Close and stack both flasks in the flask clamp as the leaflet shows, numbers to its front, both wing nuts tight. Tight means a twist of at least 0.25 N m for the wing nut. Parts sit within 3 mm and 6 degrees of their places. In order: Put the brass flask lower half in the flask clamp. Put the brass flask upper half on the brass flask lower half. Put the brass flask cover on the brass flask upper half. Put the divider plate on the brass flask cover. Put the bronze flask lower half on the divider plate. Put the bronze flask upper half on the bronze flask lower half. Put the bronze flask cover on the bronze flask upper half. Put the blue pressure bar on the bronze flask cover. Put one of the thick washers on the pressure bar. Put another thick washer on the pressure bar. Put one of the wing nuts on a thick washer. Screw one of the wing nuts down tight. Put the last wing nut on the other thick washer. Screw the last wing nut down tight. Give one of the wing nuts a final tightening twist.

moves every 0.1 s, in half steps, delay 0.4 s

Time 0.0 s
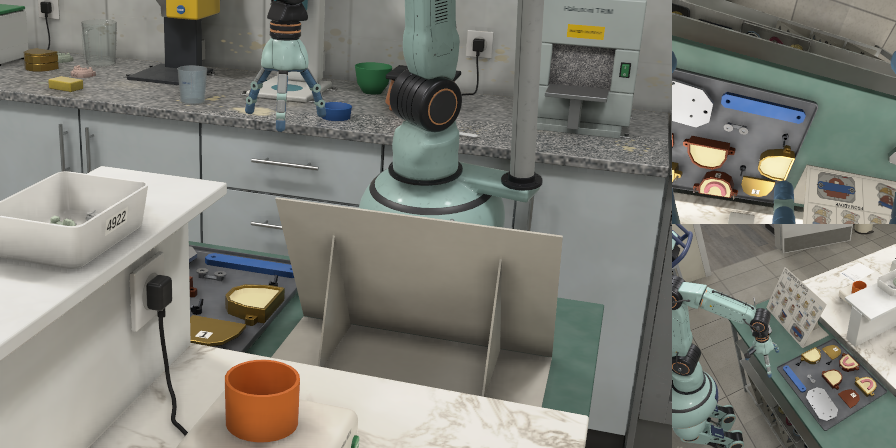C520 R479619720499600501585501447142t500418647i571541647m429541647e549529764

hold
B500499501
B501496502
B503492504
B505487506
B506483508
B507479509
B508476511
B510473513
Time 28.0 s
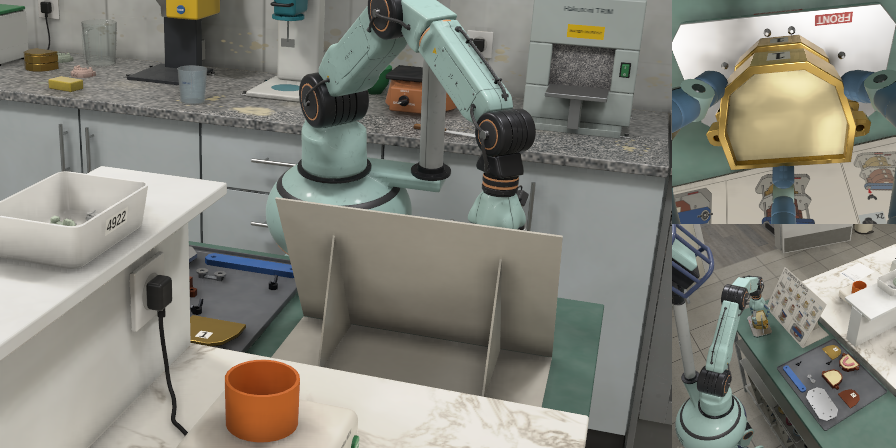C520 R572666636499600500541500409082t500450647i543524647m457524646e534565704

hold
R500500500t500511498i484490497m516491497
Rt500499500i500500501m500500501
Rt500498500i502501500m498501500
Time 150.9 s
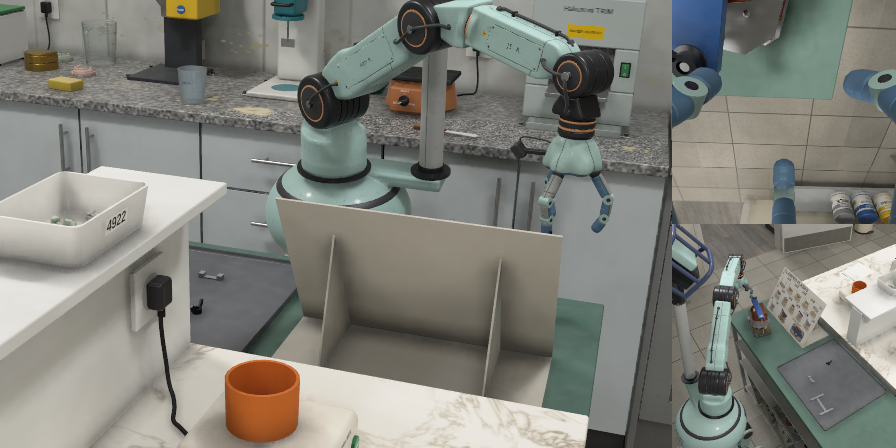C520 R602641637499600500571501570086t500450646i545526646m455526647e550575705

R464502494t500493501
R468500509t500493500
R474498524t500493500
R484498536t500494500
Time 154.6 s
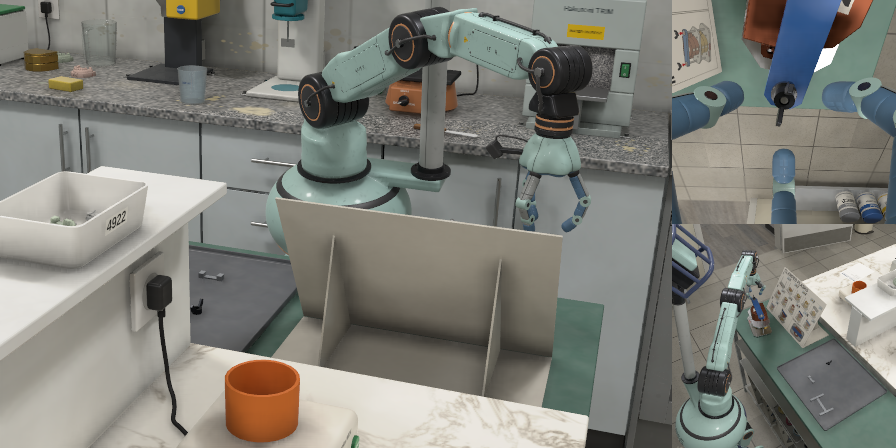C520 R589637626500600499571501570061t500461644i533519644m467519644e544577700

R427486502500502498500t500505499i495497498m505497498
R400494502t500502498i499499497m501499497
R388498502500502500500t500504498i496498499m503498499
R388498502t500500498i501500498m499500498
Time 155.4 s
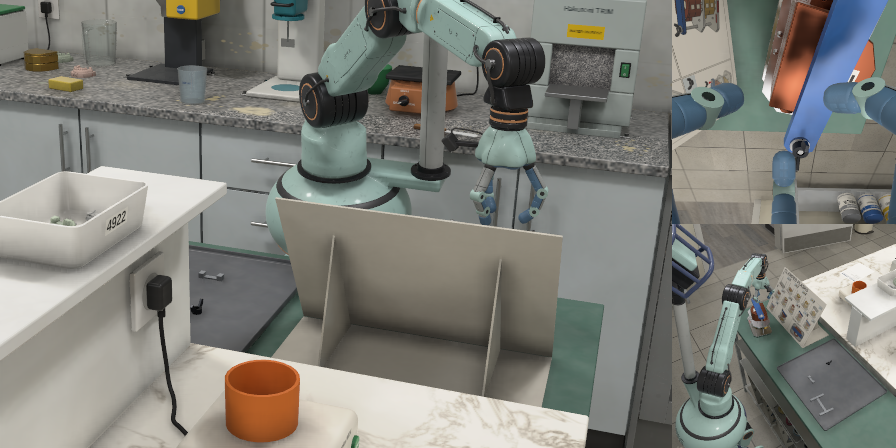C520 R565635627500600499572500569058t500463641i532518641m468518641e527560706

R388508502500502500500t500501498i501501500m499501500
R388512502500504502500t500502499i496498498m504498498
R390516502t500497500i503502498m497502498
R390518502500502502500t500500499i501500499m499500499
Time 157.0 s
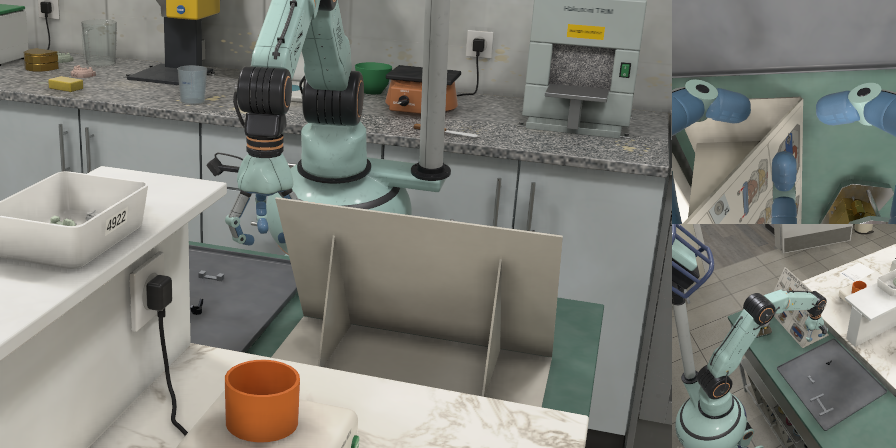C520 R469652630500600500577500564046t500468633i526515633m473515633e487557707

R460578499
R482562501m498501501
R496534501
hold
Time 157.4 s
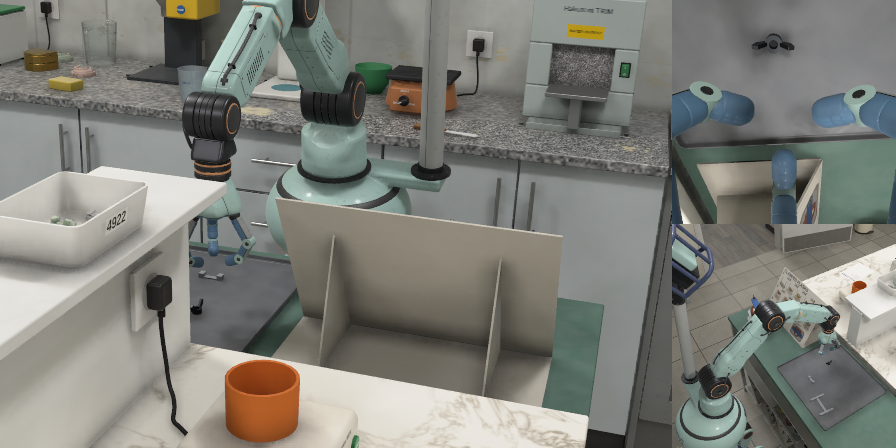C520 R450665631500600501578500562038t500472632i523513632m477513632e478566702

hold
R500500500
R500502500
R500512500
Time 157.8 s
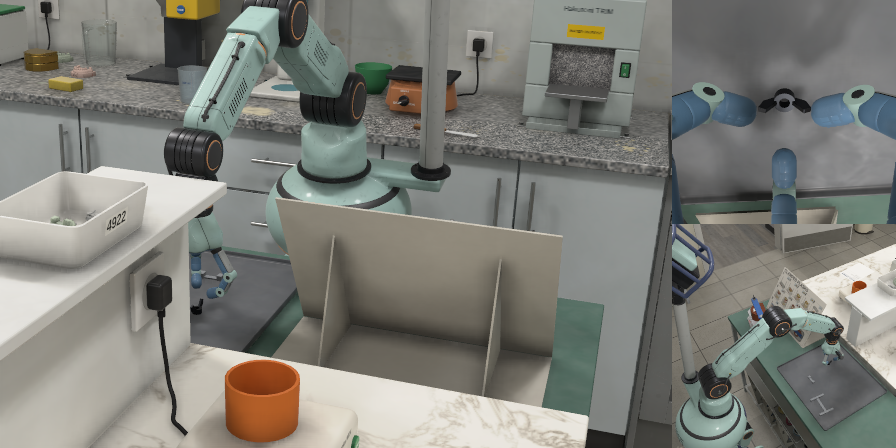C520 R446676631499600500579500562040t500472633i524514633m476514633e476570700

R500522500
R500528500
R500528500
R500526500
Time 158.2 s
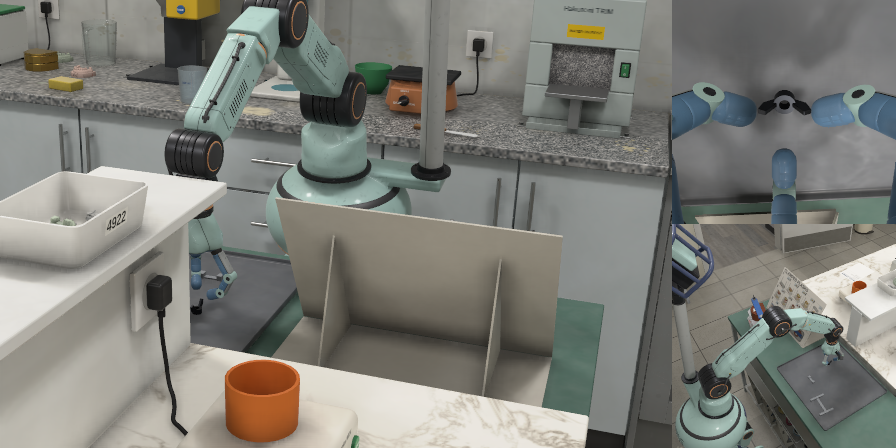C520 R446677631499600500579501562040t500472633i524514633m476514633e476570699

R502524500
R502514500
R500504500
hold
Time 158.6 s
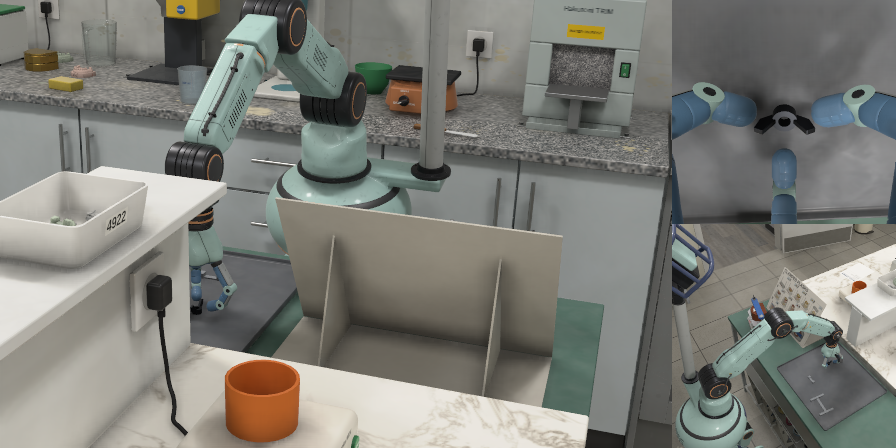C520 R446683631499600500579500562040t500472633i524514633m476514633e475573698

R500504500500502500500t500513500i490494500m510494500
hold
Rt500511500i490494500m510494500
Rt500503497i493496496m507496496
R500502500t500508493i486492489m514492489
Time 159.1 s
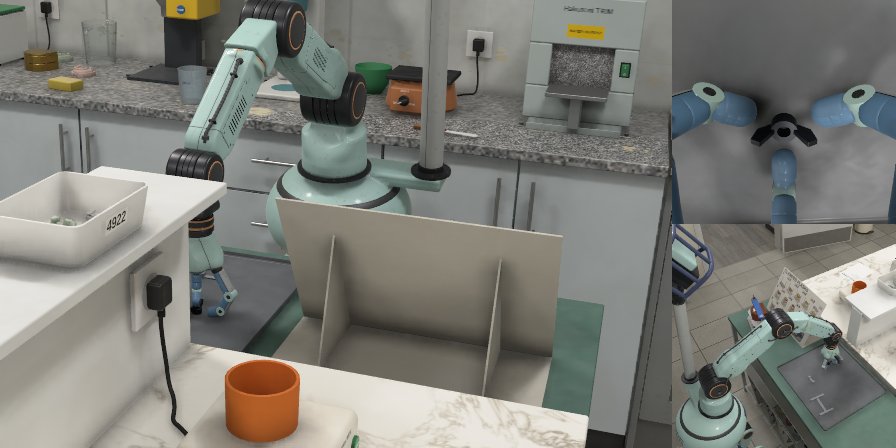C520 R446685631499600500579501562039t500472633i524514632m476514632e475574697

Rt500512490i482490484m518489484
Rt500511493i485492489m517491487
hold
Rm516491488
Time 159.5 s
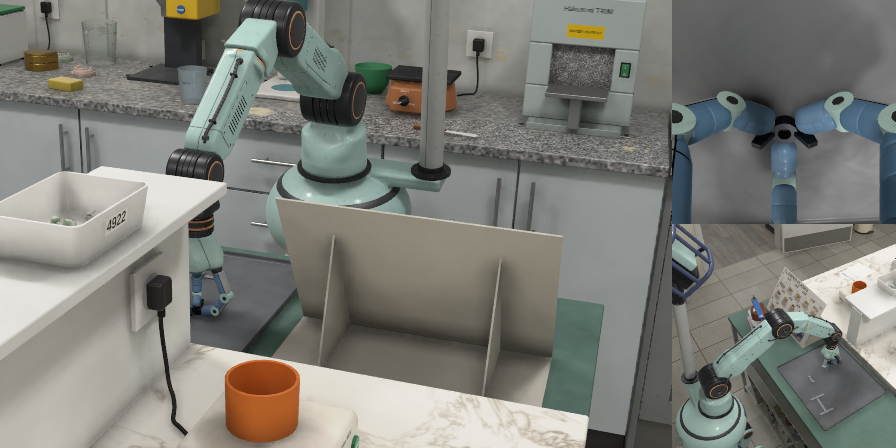C520 R446685631499600500579501561015t500485631i513507631m486508631e475574697

Rt500509494i486494490m515491488
Rt500508495i487494491m514492489
R500494500t500507495i489495492m512492490
R500484500t500506496i489496493m512493491
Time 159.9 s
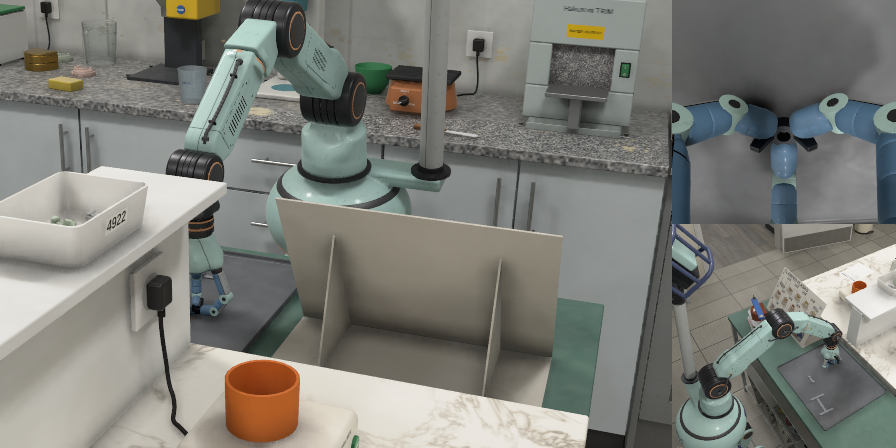C520 R446685631499600500579501561012t500486630i512506630m487507630e475574697

R502466500500496500500i490496493
R506448501500490500500i490496494m511493492
R522432504500484500500
R543416507500478498500
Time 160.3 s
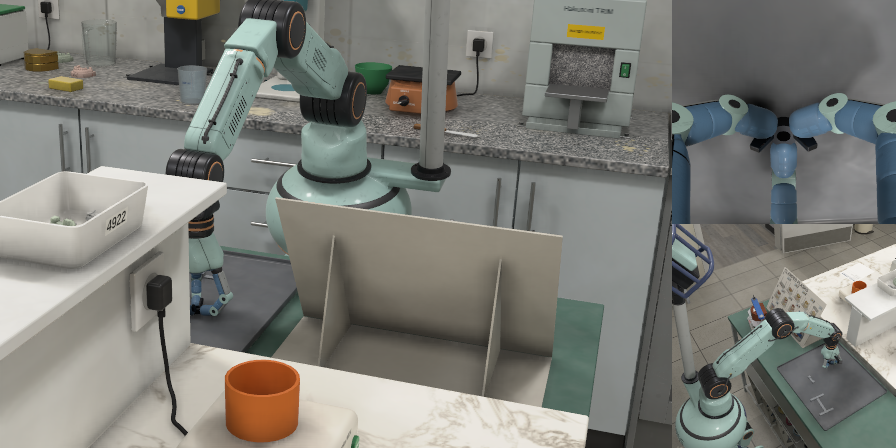C520 R446684631499600500579501561012t500486630i512506630m487507631e475573698

R563418510500474498500
R577426513502474500500t500505497i491497494
R589436515502474500500
R597448514500476498500
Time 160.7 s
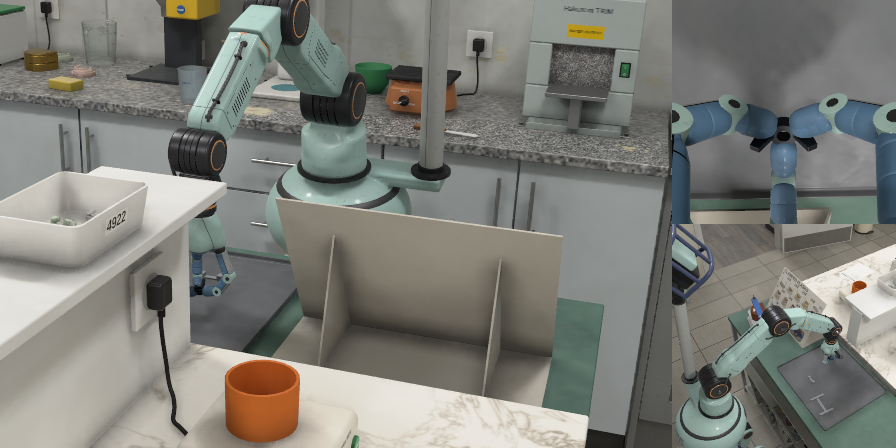C520 R450672631499600500573501568012t500486630i512506630m487507631e479564703

R599454514500478498500
R601458517502478498500
R603460517502478498500
R601460517500478498500
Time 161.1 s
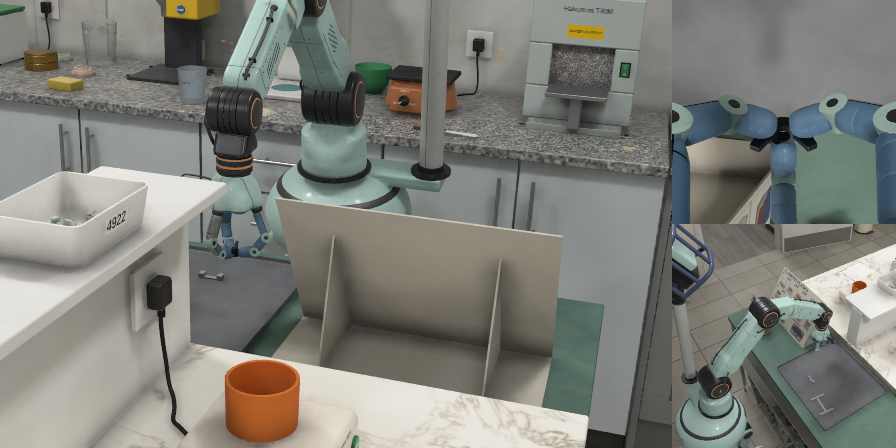C520 R467656634499600500559501581012t500486630i512506630m487507631e489554710

R601460517500478498500
R601464517502478498500
R605466515502478498500
R603468515500478498500
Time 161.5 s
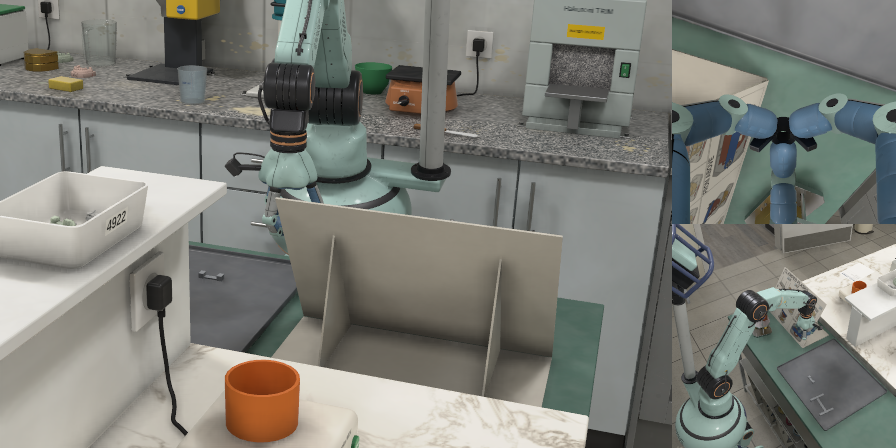C520 R489647637499600500545500590012t500486630i512506630m487507631e498547716

R607472518500478498500
R607476518500478498500
R607482518500478498500
R609492518500478498500
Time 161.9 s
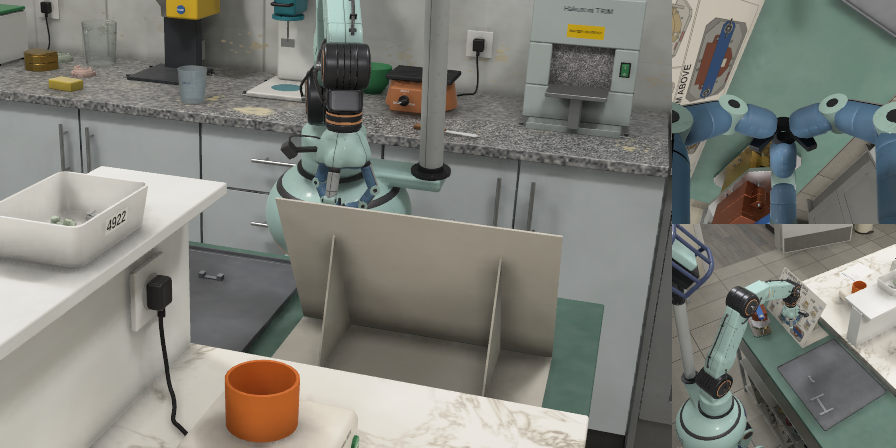C520 R512639640500600500529500596012t500486630i512506630m487507631e505544721

R605506517500478498500
R599520514500480498500
R573536512500486498500
R537546506500492498500
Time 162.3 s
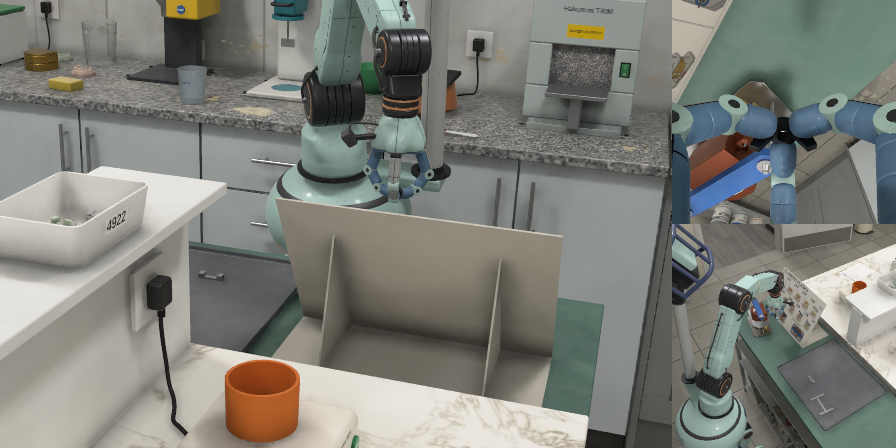C520 R535635644500600500512500599012t500486630i512506630m487507631e513543722

R512540502
R500518500
hold
hold
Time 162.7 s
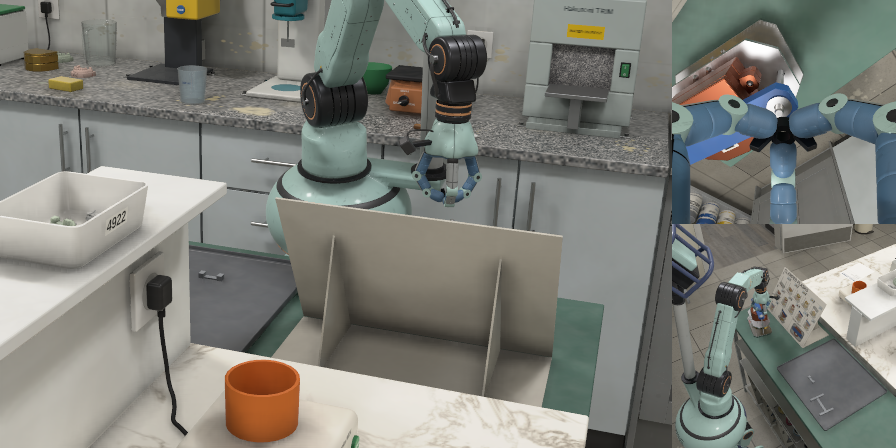C520 R554640646500600500500500600012t500486630i512506630m487507631e520547719

Ri491498495m511492491
R500502500
R500506500500498502500
R500508500
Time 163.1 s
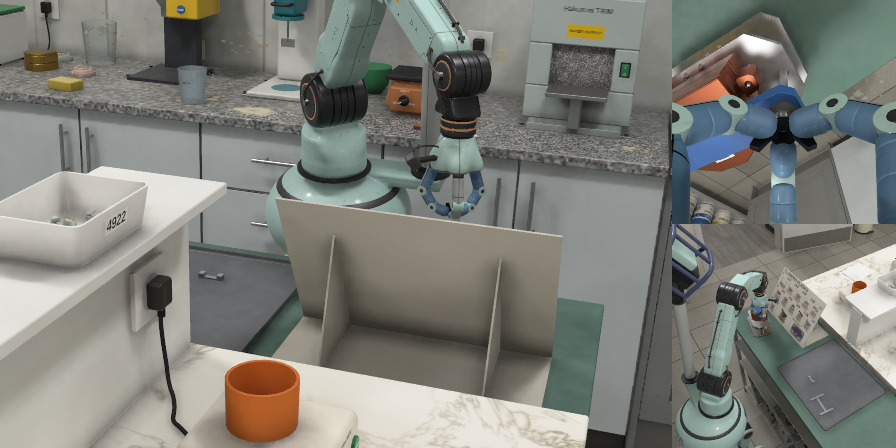C520 R554644646501600500499500600012t500486630i512506630m487507631e520547718

R500508500
R500506500
R500506500
R500504500500524500500
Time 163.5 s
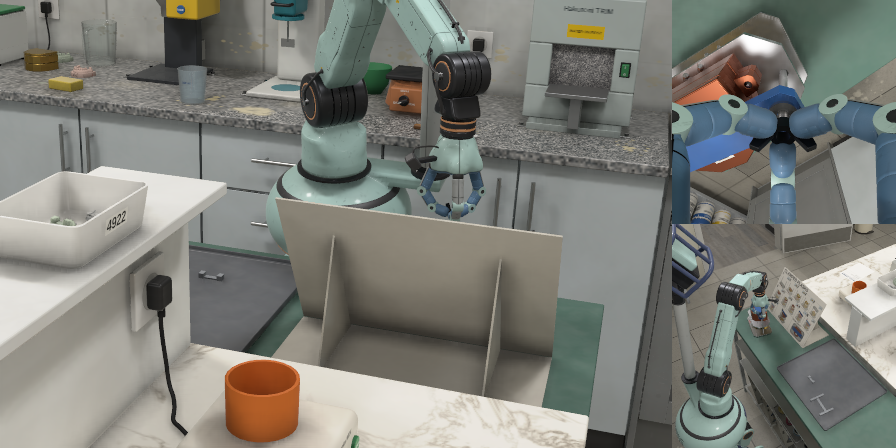C520 R554645646500600500498500600012t500486630i512506630m487507631e520547718

R500504500500566500500
R500504500500596500500
R500502502502606500500
R500502502502606500500
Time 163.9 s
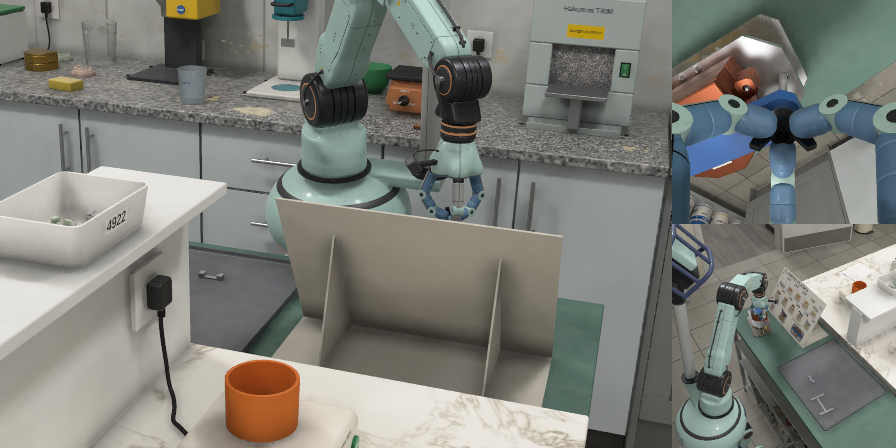C520 R554646646500600500500500600012t500486630i512506630m487507631e520548718

R500504500502608502500
R500504500502606502500
R500502500500608500500
R500502502500606500500
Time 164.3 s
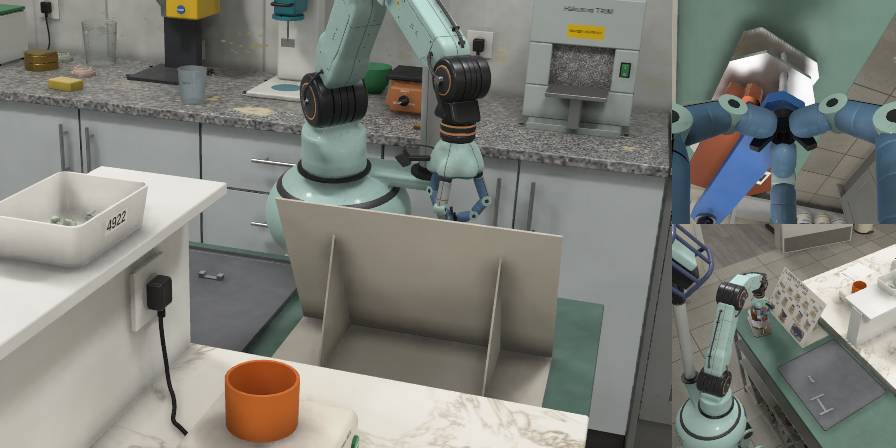C520 R554646647501600500565499576012t500486630i512506630m487507630e520547718

R500502502502606500500
R500502500502606500500i490498494m511492490
R502502500502606500500
R502502500502606500500
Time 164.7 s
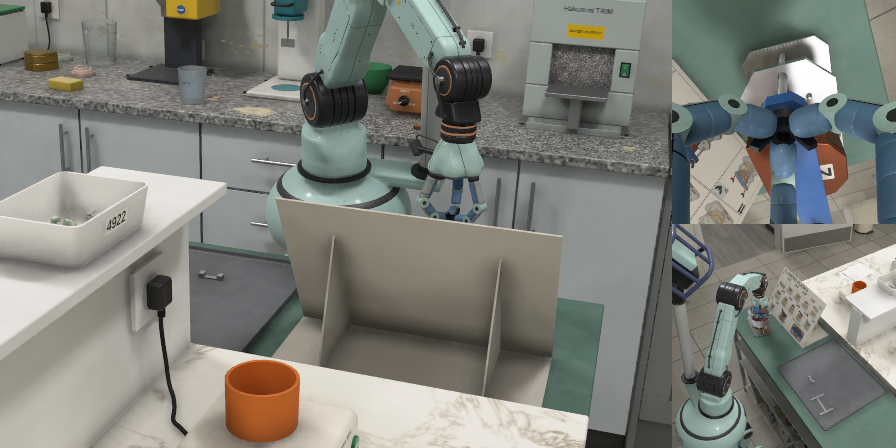C520 R554646647500600499600500506012t500486630i512506630m487507630e520547718

R500502500500606500500
R500502500500608500500t500506497m512491490
R500502500502604500500
R500502500502608500500
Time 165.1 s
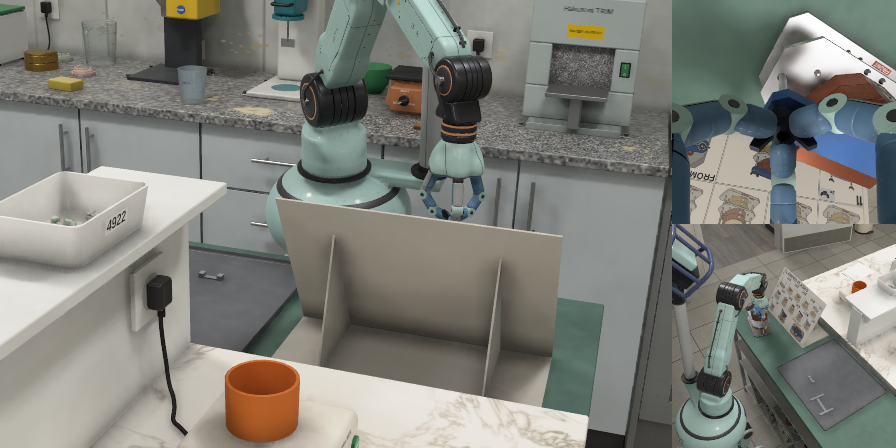C520 R555646647500600500574500433012t500486630i512506630m487507630e521548718

R500502498500606500500
R500502498500606500500
R500502500500606500500
R500500500500584500500
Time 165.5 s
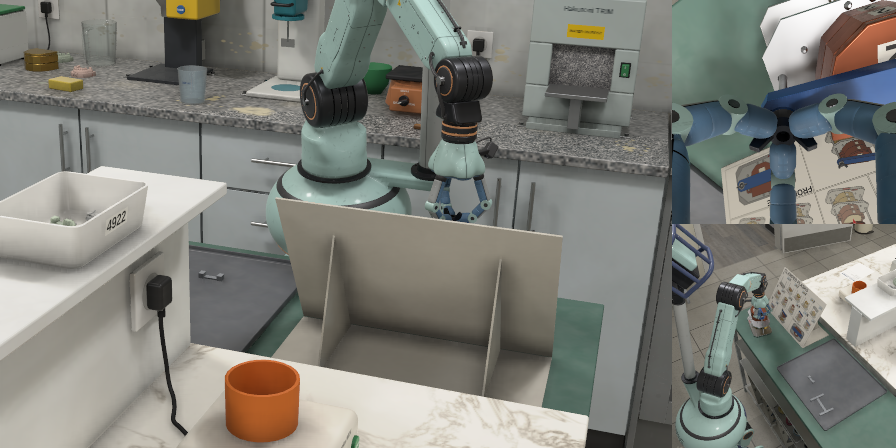C520 R555646646500600500503500400012t500486630i512506630m487507630e521548718

R500496500500538500500
R500492500
hold
hold
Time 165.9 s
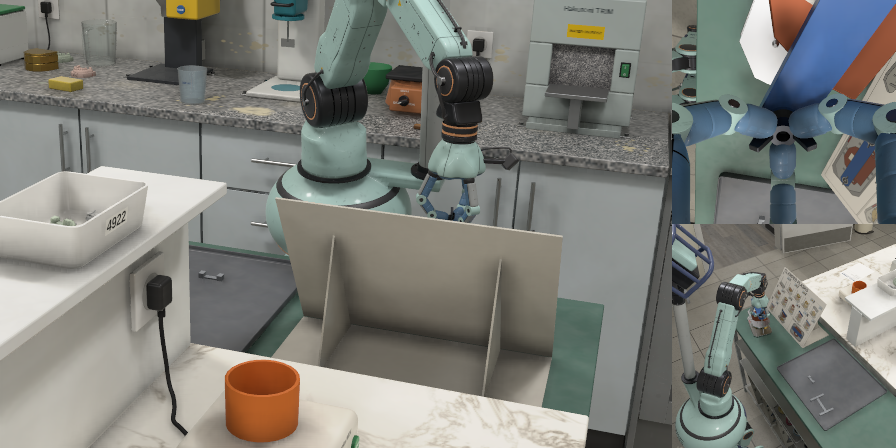C520 R555646646500600499431499427012t500486630i512506630m487507630e521548718

Rt500504497i493499496m509493492
Rt500501499i497499499m503498498
Rt500499500i501500500m499501500
Rt500497500i502501500m498502500
R500496500
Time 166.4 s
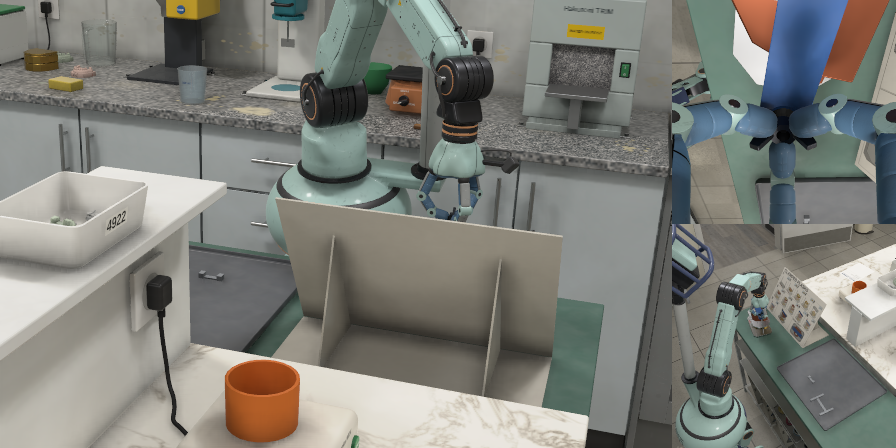C520 R555646646500600500425499434012t500486631i512506630m486506631e521548718

Ri501501499
Rt500497500i503502500m498501500
R500500500i503502500
Rt500497500i503502500
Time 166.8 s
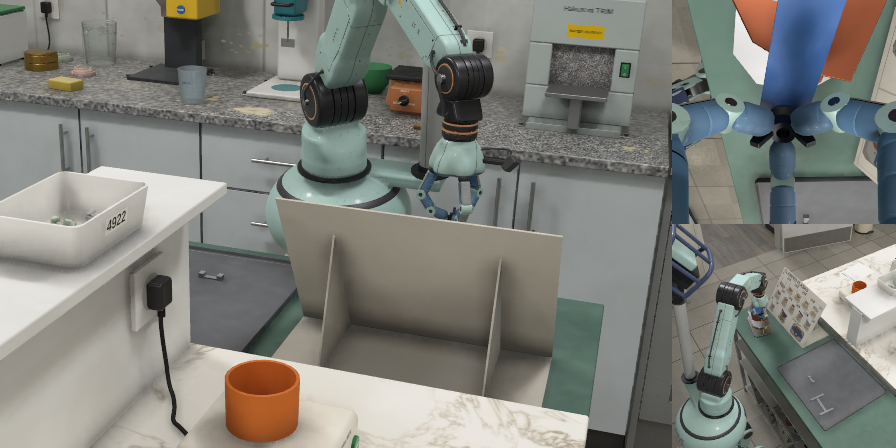C520 R555645646500600499425499434017t500483631i514507631m484508631e521547718

Rt500498501i502502501m498501501
Rt500496501i504503501m496503501
Rt500496501i504503501
hold
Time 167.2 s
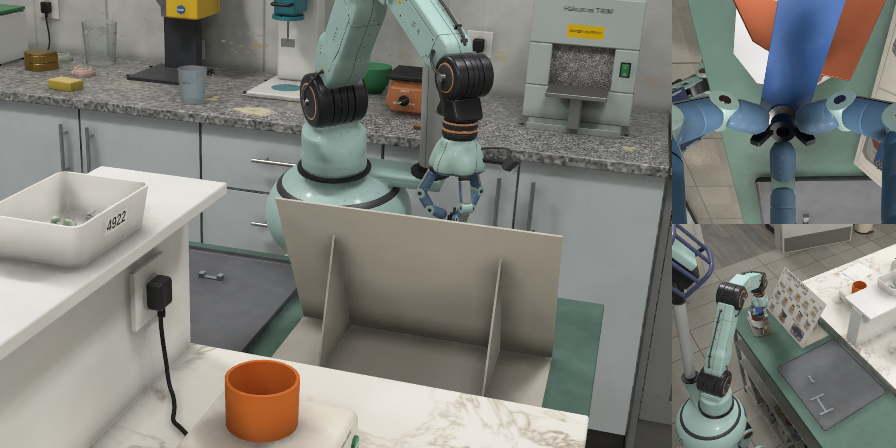C520 R555645646500600499425499434023t500480631i517509631m483509631e521547718

Ri502502501m499501501
R500498500t500497501i503502501m497502501
R500494500
R500490500t500495500i504503500m495503500
R500484502m497502500
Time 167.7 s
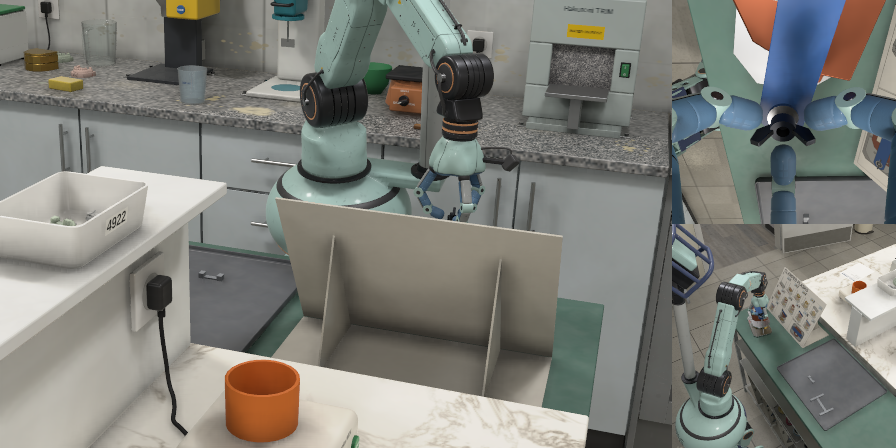C520 R555645646500600499425499434032t500476632i521512632m479512632e521547718

R500482502500496500500t500496500i504502500m496502500
R500486500500476500500t500497501m497502501
R500490500500454500500t500497502i505502503m496503503
R498494500500430500500t500497502
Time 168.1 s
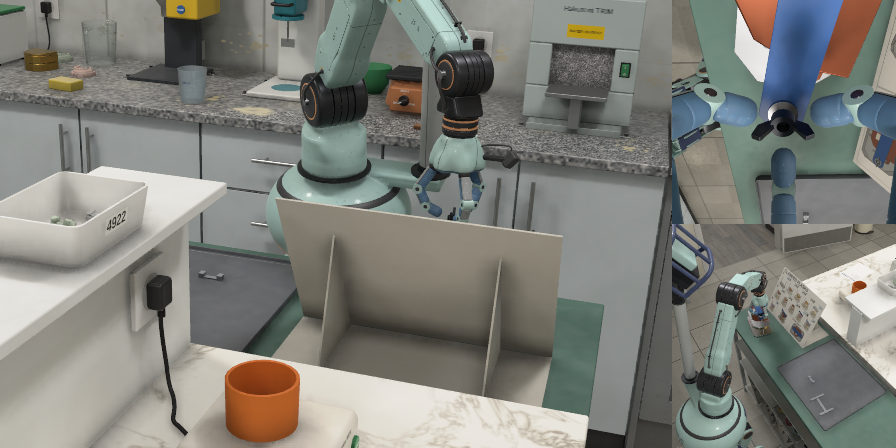C520 R555643646500600499425499434042t500471633i525515632m475514633e520547719

R500498500500412500500t500497504i504503506m496503505
R500498500500404502500t500496504i503502504
R500498500500402502500t500497503i503502505m496502505
R500498500500402500500t500495505i503501504
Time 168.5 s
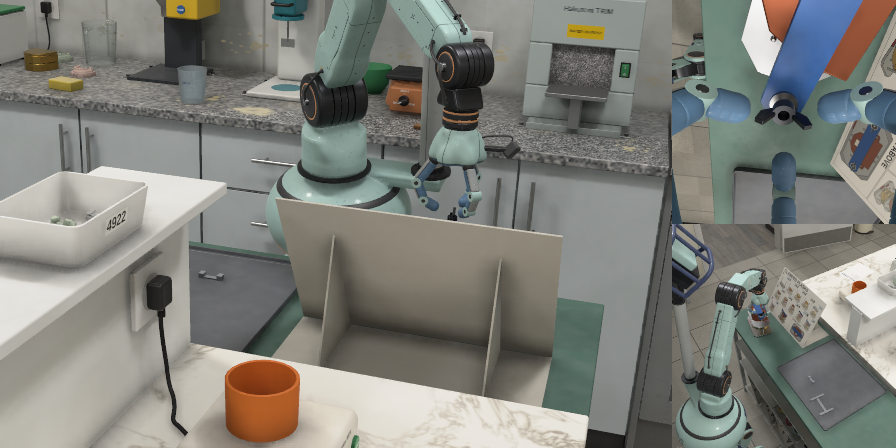C520 R554641646500600499450499413051t500467634i530517635m471517635e520546720

R500498500500402500500i503502504m497501504
R500498500500406500500t500495505i503502504m497501504
R500500500500406500500t500498503i503502504m497502504
R500500500500404500500t500497503i503502503m497502503
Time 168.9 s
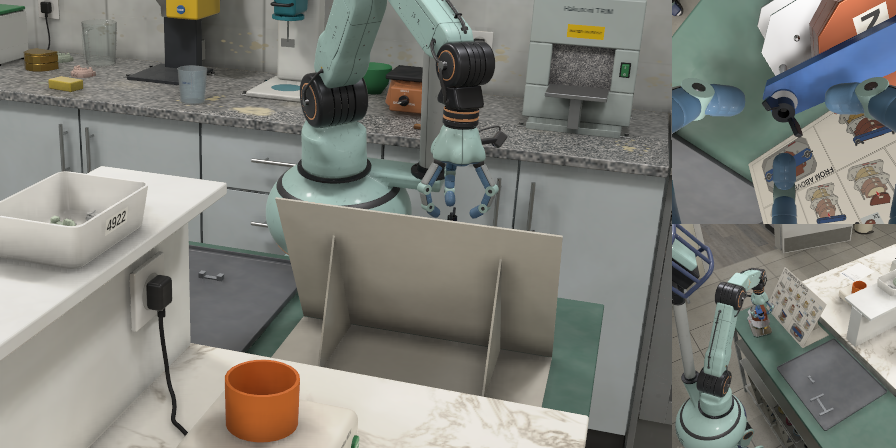C520 R555640646499600499521499402062t500462640i534520641m466520641e520546720

R500498500500402500500t500496502i503501502m497502502
R500498500500402502500t500495502i503501501m497502501
R500498500500404502500t500495501i503502501m497502501
R500498500500404500500t500496500i503502500m497502500
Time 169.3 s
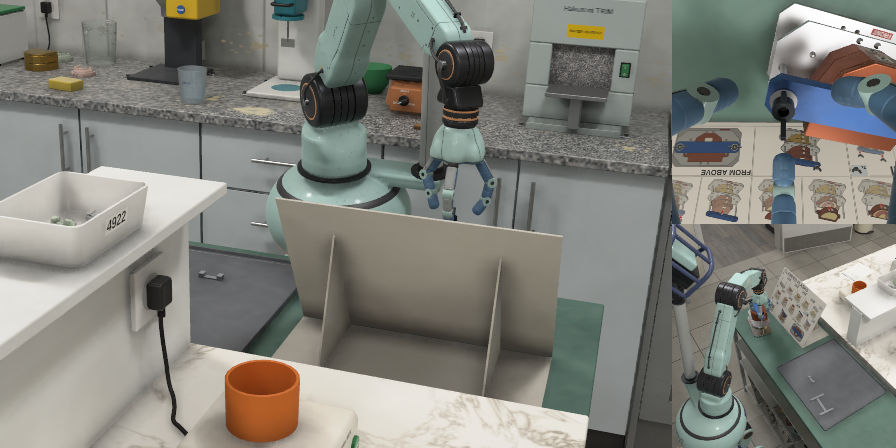C520 R555640646500600499580500441071t500458645i538522646m462522646e520546720

R500498500500406500500t500495500i504503500m496502500
R500498500500408500500
R500498500500418500500
R500500500500448500500
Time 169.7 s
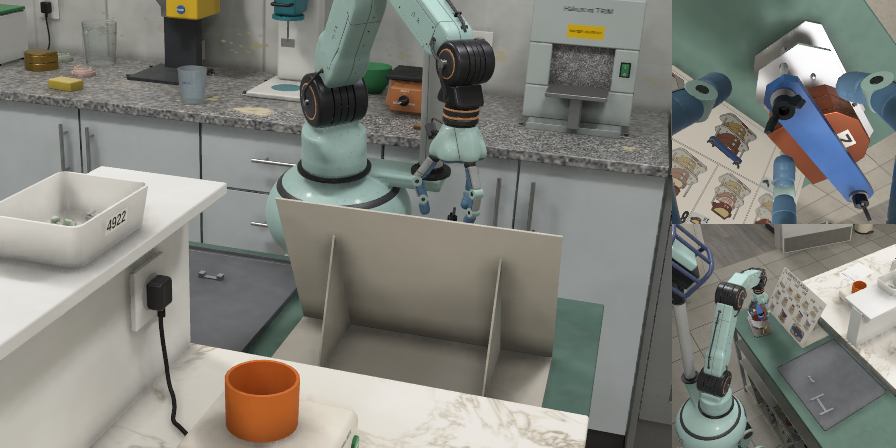C520 R555639646500600499600501510081t500452647i542524647m458524647e520546720

hold
hold
hold
R496502526
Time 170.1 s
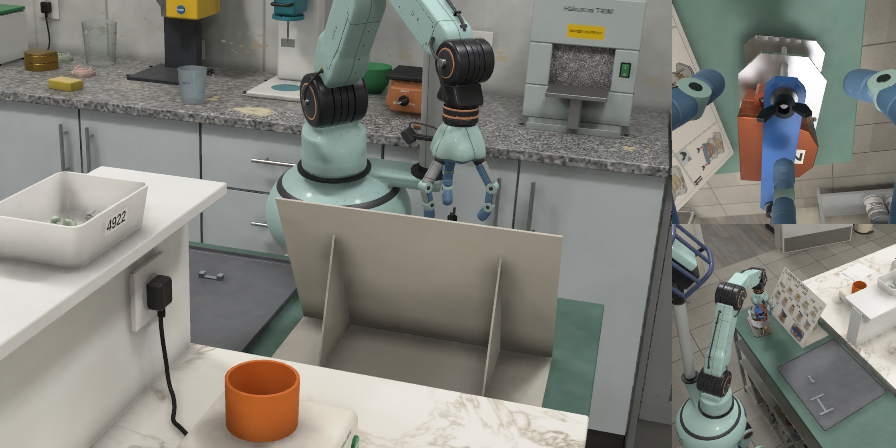C520 R554639646500600499579501562087t500448647i545526647m456526647e520546720

R496506550
R505504556
R519502546
R529502523
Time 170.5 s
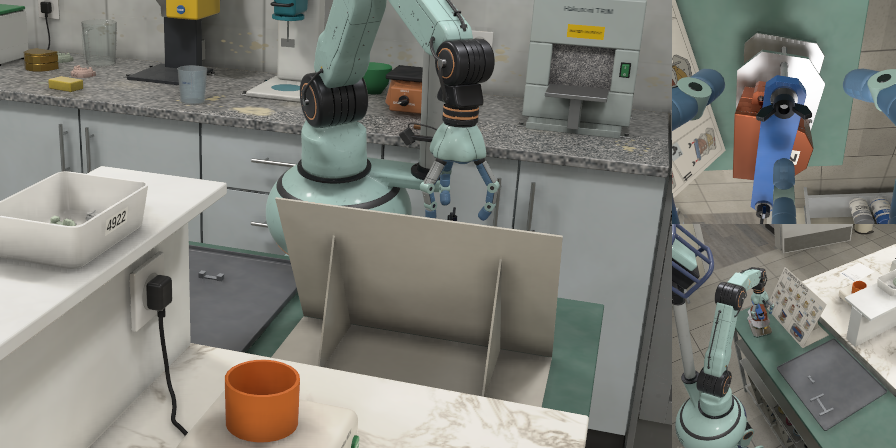C520 R554640648500600500578501562087t500448647i545526647m456526647e519545721

R532502503
R530500505
R528500517
R532500515
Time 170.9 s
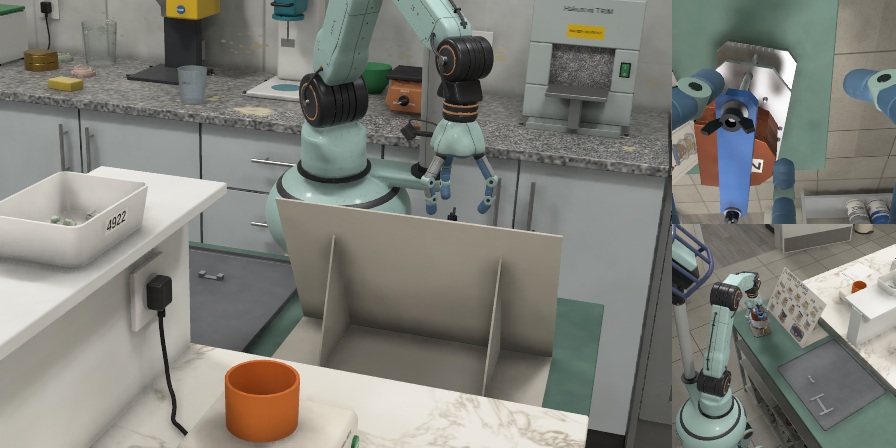C520 R558640658500600499578501562087t500448647i545526647m456526647e519542727

R536500504
R533500485
R523500471
R510500463t500503500
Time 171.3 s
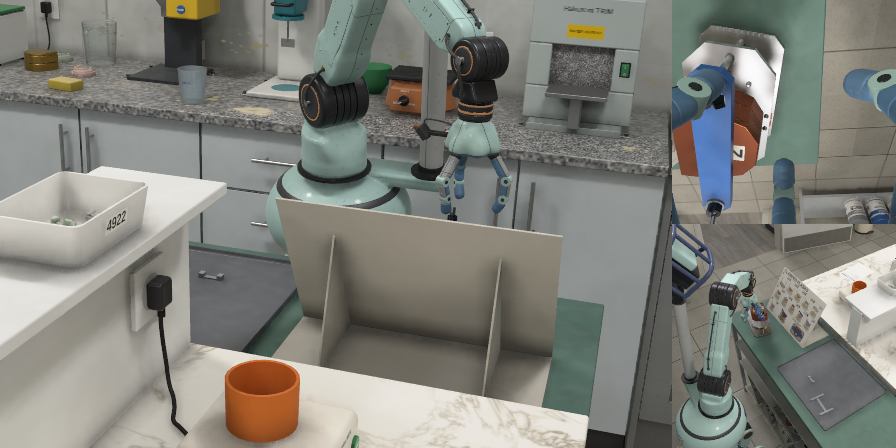C520 R564640660500600499578501562088t500447647i545526647m455526647e522542726

R499502459500498500500
R486502461
R475502469t500497500
R468500485t500496500
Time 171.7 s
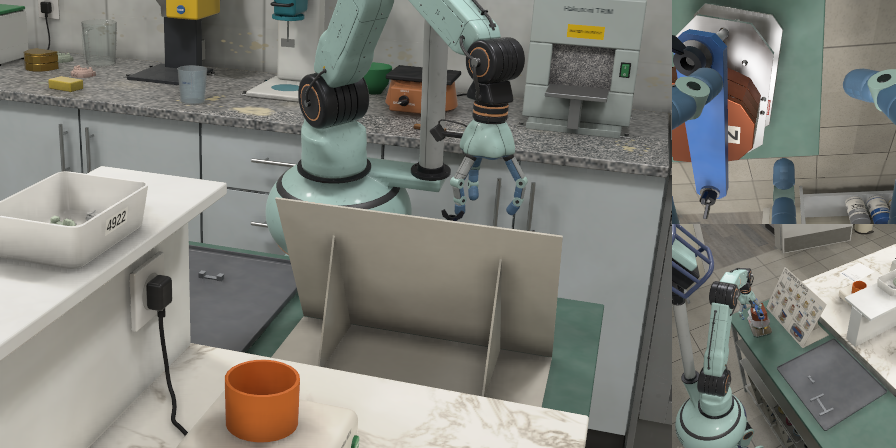C520 R569640655499600500579501562086t500450647i545526647m455526647e525546722

R465500500t500495500
R471500517t500495500
R479500529t500495500
R490500537t500495500
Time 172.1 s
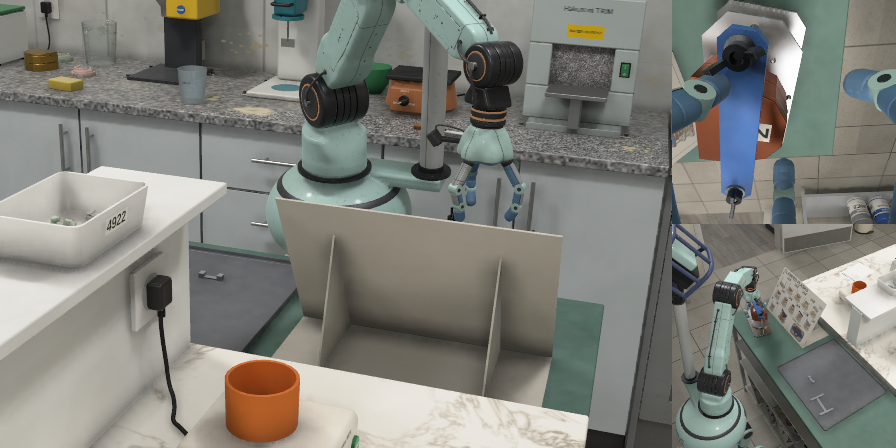C520 R565640649499600500578501562085t500452647i545526647m455526647e524547719

R499500540
R512500536
R524500528t500502500
R532500515t500504500
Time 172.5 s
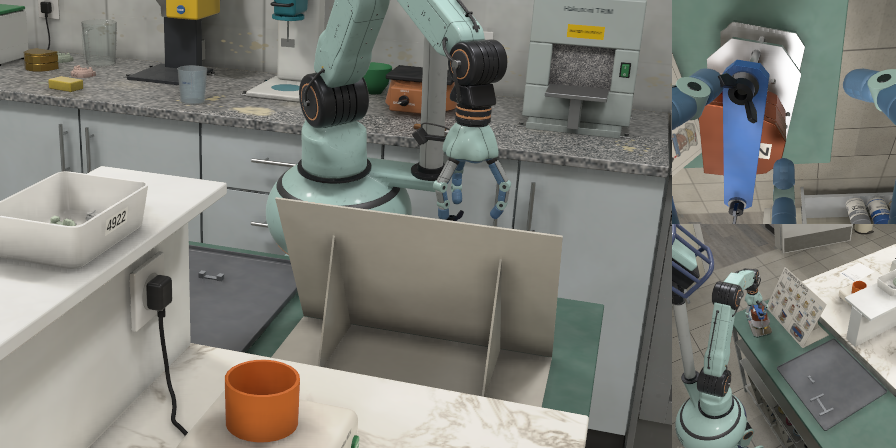C520 R560641654500600499578501563089t500445647i545526647m455526647e521544724

R534500502t500506500
R531500487t500507500
R523500473t500508500
R512502463t500507500
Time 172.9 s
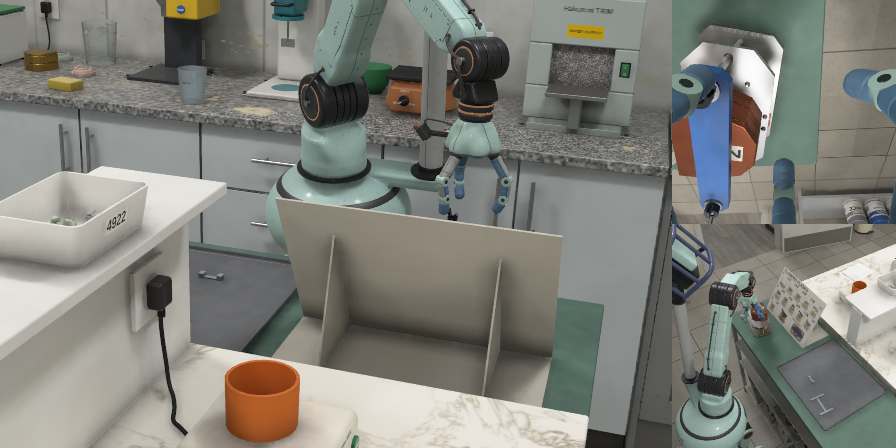C520 R564641660499600499578501563091t500442646i545526647m455526647e522542726

R501502458
R488500460
R477500468t500497500
R470500485t500495500
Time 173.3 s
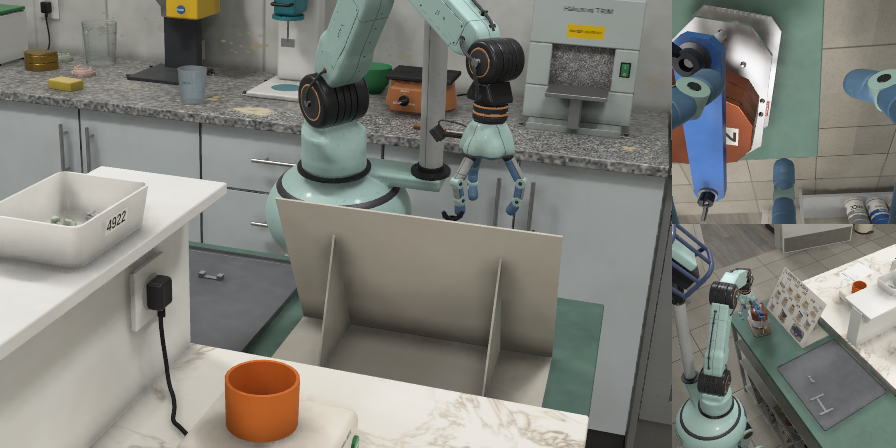C520 R569641655499600500578501562085t500451646i545526647m455526647e525546722

R466502498t500493501
R469500513t500493501
R477500527t500493500
R488500535
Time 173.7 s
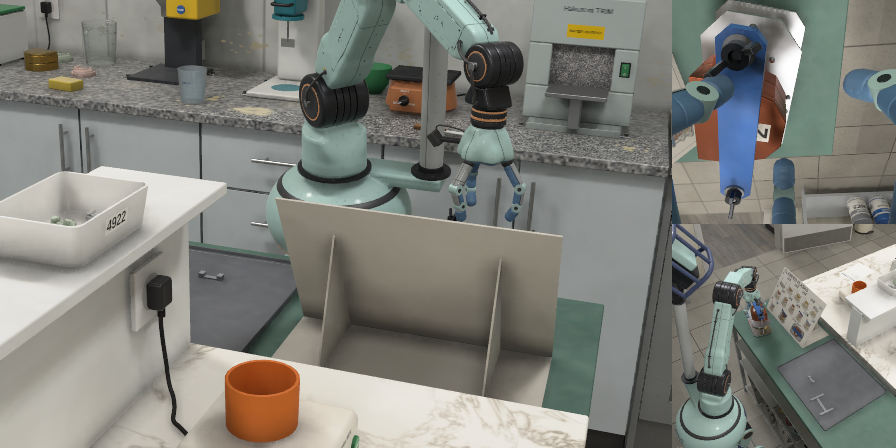C520 R565641649499600500578501562084t500454646i545526647m455526647e524547719

R500500538t500497500
R512500536
R521500532t500502500
R529500519t500504500
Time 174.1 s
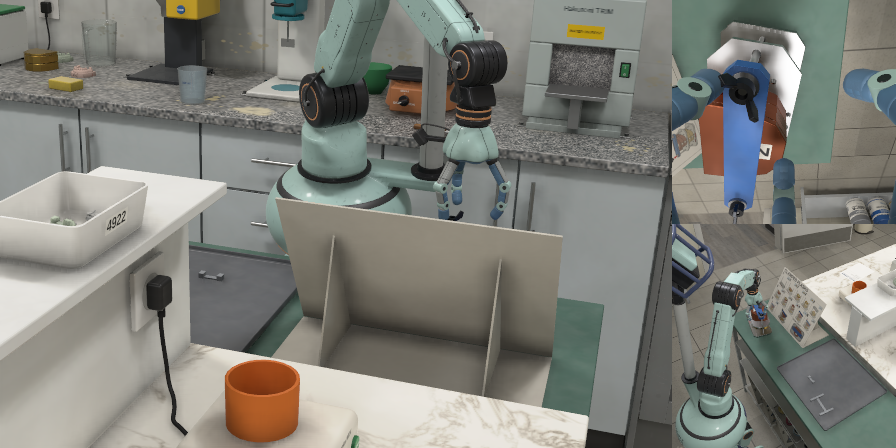C520 R560641654500600499578501563089t500446647i545526647m455526647e521544723

R534500504t500505500
R531502487t500507500
R525502474t500507500
R514500466t500507500
